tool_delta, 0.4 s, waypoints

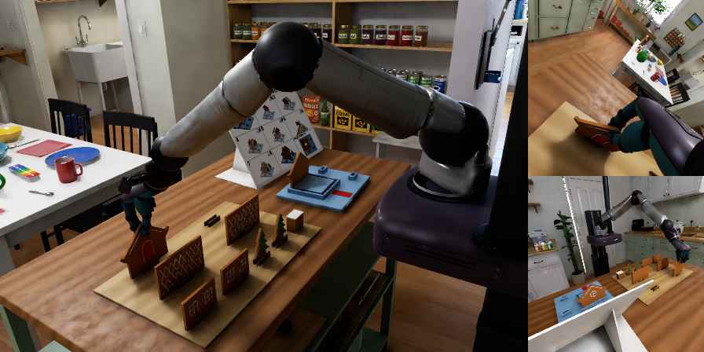R -304 515 866, 0 100 0, -84 0 54, 2, tips 15 38 125, 24 55 127, 7 55 125, -10 38 61, -21 39 56. Base. Camera 629, -2 41 91, 100 4 0

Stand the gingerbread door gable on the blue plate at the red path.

R363450429500498498498t501512496i498493498m499495498r500500500l501500500 B500500500
